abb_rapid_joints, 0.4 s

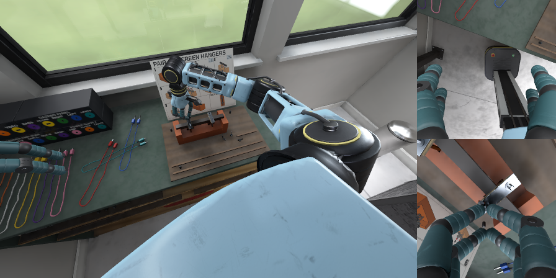R joints 59 38 -60 87 65 -98 -78, 525 -207 134, 0 0 -100, -47 88 0, 1, tips 18 -9 130, 19 8 129, -19 7 129, -19 -7 128. L joints 134 58 -105 121 -59 98 -28, 361 199 379, 0 0 -100, 0 -100 0, 112, tips 19 66 131, 19 -66 131, -19 -66 131, -19 66 131. Torso joints 744. Base. Head -36 58. Camera 109 -40 629, 42 -31 -85, -59 -81 0
T_ROB_R: MoveAbsJ [59.0,37.8,-59.6,86.6,65.1,-97.8,-77.5], vmax, fine, tool0;
T_ROB_R: g_MoveTo 1.1;
T_ROB_R: Set_thumb [18.3,-9.1,129.7];
T_ROB_R: Set_index [18.6,8.1,129.4];
T_ROB_R: Set_middle [-18.6,6.6,128.6];
T_ROB_R: Set_ring [-18.6,-6.6,128.5];
T_ROB_L: MoveAbsJ [134.0,57.7,-105.0,121.0,-58.7,97.7,-27.6], vmax, fine, tool0;
T_ROB_L: g_MoveTo 111.7;
T_ROB_L: Set_thumb [18.6,66.1,131.0];
T_ROB_L: Set_index [18.6,-66.1,131.1];
T_ROB_L: Set_middle [-18.6,-66.1,131.1];
T_ROB_L: Set_ring [-18.6,66.1,131.0];
Set_torso [744.1];
Set_base [0.0,0.0,0.0];
Set_head [-36.2,58.4];

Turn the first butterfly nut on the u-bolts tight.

T_ROB_R: MoveAbsJ [54.0,38.5,-52.3,87.5,61.5,-100.6,-13.5], vmax, fine, tool0;
T_ROB_R: g_MoveTo 0.9;
T_ROB_R: Set_thumb [18.2,-9.2,130.6];
T_ROB_R: Set_index [18.6,8.7,130.4];
T_ROB_R: Set_middle [-18.6,8.2,129.6];
T_ROB_R: Set_ring [-18.6,-8.2,129.5];
